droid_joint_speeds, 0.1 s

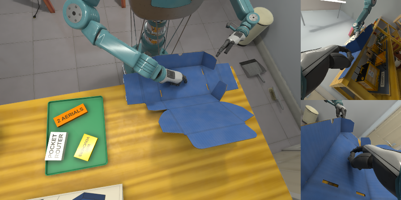R joints 47 33 -60 88 81 -46 -43, 473 -57 817, 5 20 -98, 25 95 20, 0, tips 33 78 95, 29 110 121, 6 41 64. L joints -19 26 13 107 106 -54 -97, 366 246 827, 49 -43 -76, -38 68 -63, 0, tips 33 -78 95, 29 -110 121, 6 -40 64. Torso joints 319. Base. Camera 719 -303 1449, -28 19 -94, 23 97 12

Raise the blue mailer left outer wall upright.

[0.00, 0.00, 0.00, 0.00, 0.00, 0.00, 0.00, 1.00, 0.000, 0.000, 0.000, 0.000, 0.000, 0.000, 0.000, 0.000, 0.000, 0.14, -0.77, 0.13, -0.93, 0.51, -0.31, -1.29, 1.00, 0.000, 0.000, 0.000, 0.000, 0.000, 0.000, 0.000, 0.000, 0.000, 0.000, 0.000, 0.000, 0.00]
